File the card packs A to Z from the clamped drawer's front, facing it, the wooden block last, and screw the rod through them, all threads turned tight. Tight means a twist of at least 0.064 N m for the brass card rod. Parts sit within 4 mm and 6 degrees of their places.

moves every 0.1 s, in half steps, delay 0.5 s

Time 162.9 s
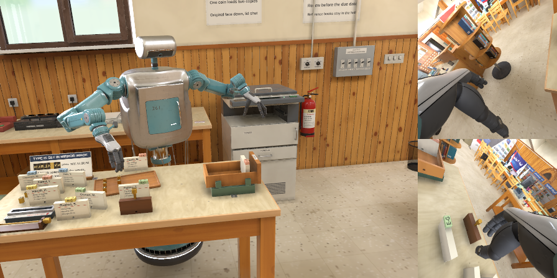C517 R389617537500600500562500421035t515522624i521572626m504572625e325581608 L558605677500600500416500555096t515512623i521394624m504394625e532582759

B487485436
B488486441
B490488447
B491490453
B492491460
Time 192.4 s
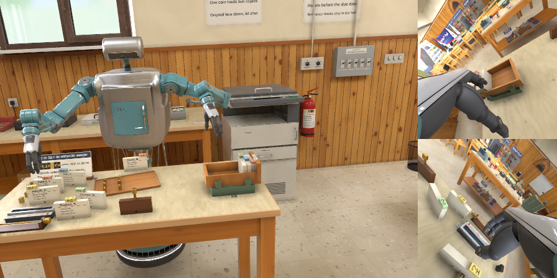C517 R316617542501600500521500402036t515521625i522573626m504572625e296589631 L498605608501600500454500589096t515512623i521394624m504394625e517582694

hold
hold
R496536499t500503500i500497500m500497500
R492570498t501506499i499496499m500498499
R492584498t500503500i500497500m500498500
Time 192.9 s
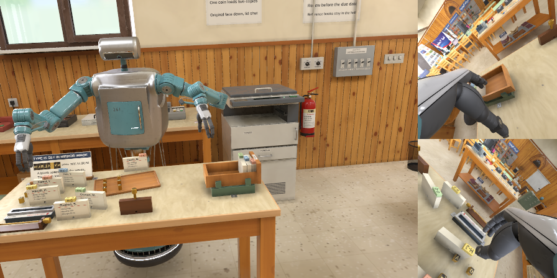C517 R307616546501600500518500402036t515521625i522573626m504572625e288589637 L491605604500600500457500590096t515512623i521394624m504394625e512582689

R495574497i500499500
R496564499
R498548499
R500528500
hold
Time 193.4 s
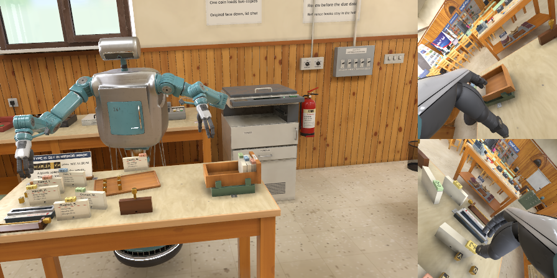C517 R306626546500600500518500402030t515525624i521570625m504570625e289592638 L491605604500600500457500590096t515512623i521394624m504394625e512582689

hold
Rt500503500i500496500m500497500
Rt500506500i500494500m500495500
Ri500494500m500495500
Rt500505500i500494500m500495500
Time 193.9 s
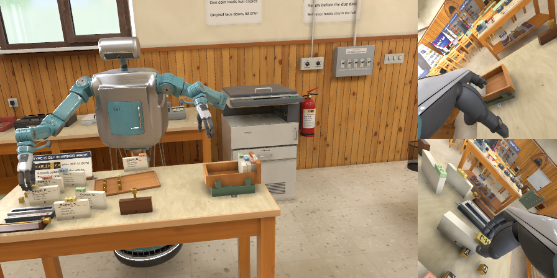C517 R306638546501600500518500402030t515524625i521569626m504570625e291596640 L491605604500600500457500590096t515512623i521394624m504394625e512582689

Rt500505500i500494500m500495500
Rt500505500i500494500m500495500
Rt500500499i500498500m500495500
Rt500503499i500497499m500499500
Rt501511497i499493498m500498499
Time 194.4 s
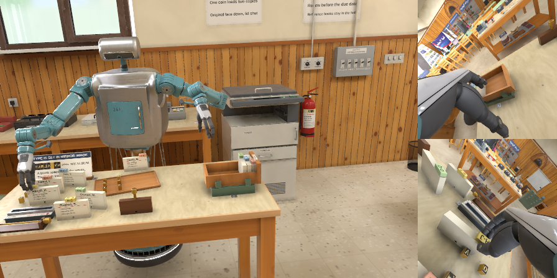C517 R306638546501600500518500402019t515530625i521563626m504564625e291596640 L491605604500600500457500590096t515512623i521394624m504394625e512582689

Rt502519495i499489496m501497498
Rt502523492i499486495m501494497
Ri499485494
Rm500493497
Rt502521493
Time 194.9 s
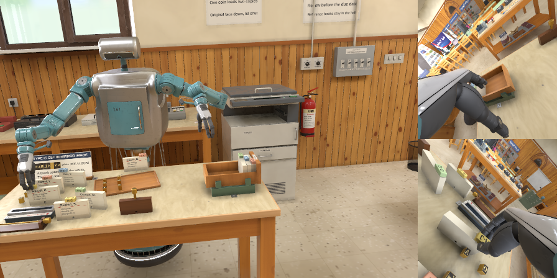C517 R306638546501600500518500402015t515530625i522560626m504560626e291596640 L491605604500600500457500590096t515512623i521394624m504394625e512582689

hold
hold
R500470500
R500440500
R500416500
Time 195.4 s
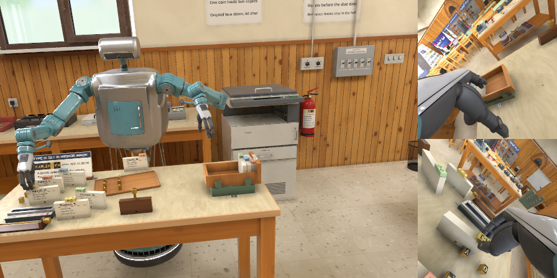C517 R306638546501600500518500402013t515532625i521559626m504560625e291596640 L491605604500600500457500590096t515512623i521394624m504394625e512582689

R502410501500498500500
R502414501502486499500
R499424504503474497500
R499432510503468495500
R500436515504466493500
R504440524504466493500
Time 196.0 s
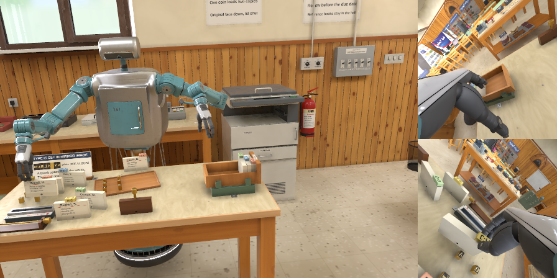C517 R306626546500600500518500402013t515532625i521559626m504560625e289593639 L491605604500600500457500590096t515512623i521394624m504394625e512582689

R505446535504466493500
R506460547502466494500
R505474551502468494500
R503490536503480497500
R501496513502492499500
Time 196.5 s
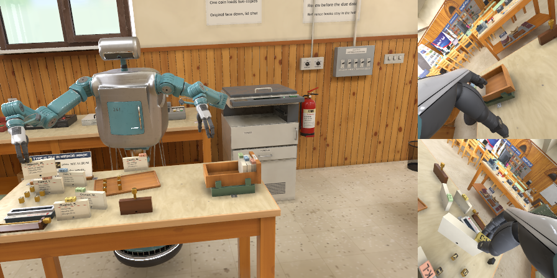C517 R306605549504600503544501410013t515532625i521559626m504560625e286582635 L491605604500600500457500590096t515512623i521394624m504394625e512582689

hold
hold
hold
R500500500 B500501502
B502504509
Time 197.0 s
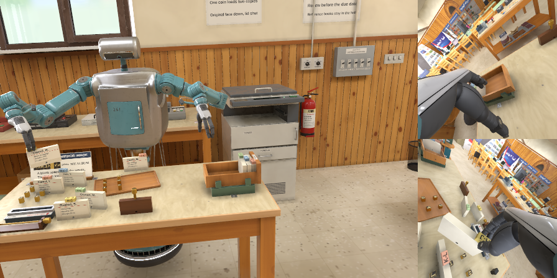C517 R307599558507600505562500422013t515532625i521559626m504560625e282582637 L491605605500600500457500590096t515512623i521394624m504394625e512582689

B504508518
B505512528
B507515537
B508519546
B509522554
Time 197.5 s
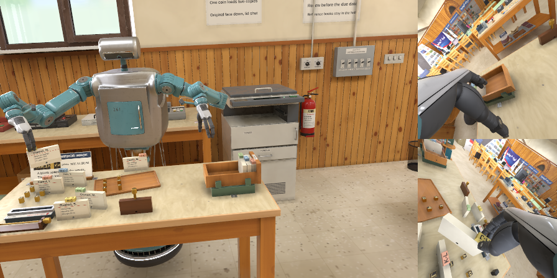C517 R308599558507600506563500422013t515532625i521559626m504560625e283582636 L492605605500600500457500590096t515512623i521394624m504394625e512582689

B510525560
B512527566
B512529571
B512531575
B513533578
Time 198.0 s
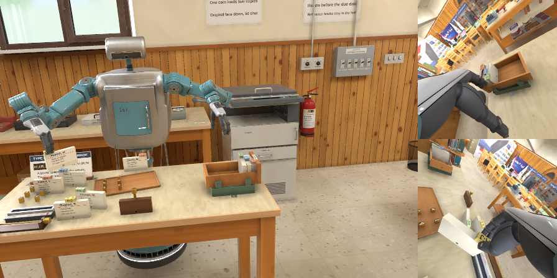C517 R336599545506600507573500431013t515532625i521559626m504560625e298582621 L512605616500600500445501583096t515512623i521394624m504394625e519582700

B513533579
B513533579
B513533579
B513532577
B512530573
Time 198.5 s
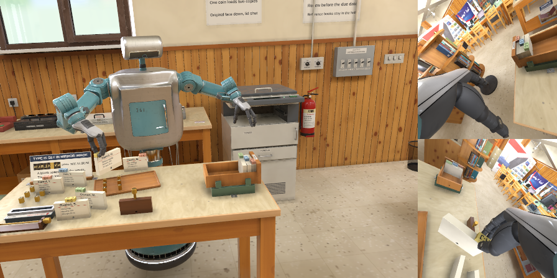C517 R396599531504600508588500453013t515532625i521559626m504560625e337581595 L546605646500600500425500566096t515512623i521394624m504394625e530582729

B512528569
B511526564
B510524557
Rt504522493m500494498 B509521549
B507517542
